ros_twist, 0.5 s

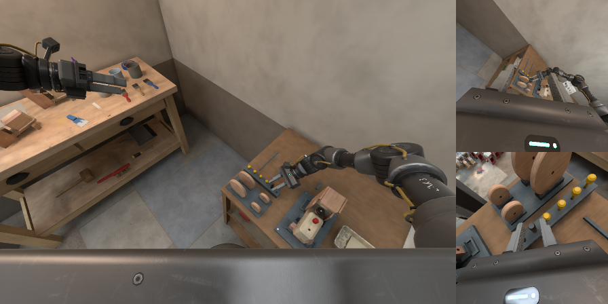R 466 -226 842, -17 68 -71, 97 24 0, 31. L 558 318 1333, 44 -75 -50, -43 -66 61, 70. Base. Head 0 55. Camera 122 0 1622, 57 0 -82, 0 -100 0

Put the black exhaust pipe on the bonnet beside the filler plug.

right_twist: {linear: {x: 0.000, y: 0.000, z: -0.001}, angular: {x: 0.00, y: 0.00, z: -0.02}}
right_gripper: {position: 0.000}
left_twist: {linear: {x: 0.000, y: 0.000, z: 0.000}, angular: {x: 0.00, y: 0.00, z: 0.00}}
left_gripper: {position: 0.070}
cmd_vel: {linear: {x: 0.000, y: 0.000}, angular: {z: 0.000}}
head: {pan: 0.00, tilt: 0.00}
